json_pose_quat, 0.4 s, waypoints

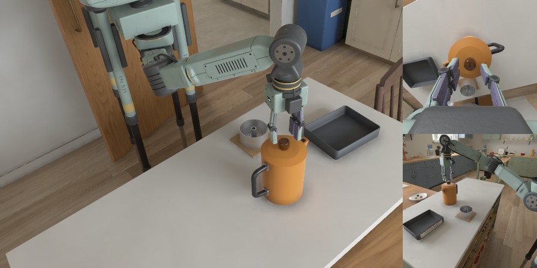R 823 128 223, 0 0 -100, -14 -99 0, 46. Base. Camera 1391 -292 854, -71 25 -66, 42 90 -12
{"arm": {"position": [0.823, 0.128, 0.223], "rotation": [0.001, -0.997, 0.071, -0.001], "gripper": 0.046}, "base": [0.000, 0.000, 0.000]}

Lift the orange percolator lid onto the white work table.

{"arm": {"position": [0.822, 0.128, 0.194], "rotation": [0.002, -0.997, 0.071, -0.001]}}
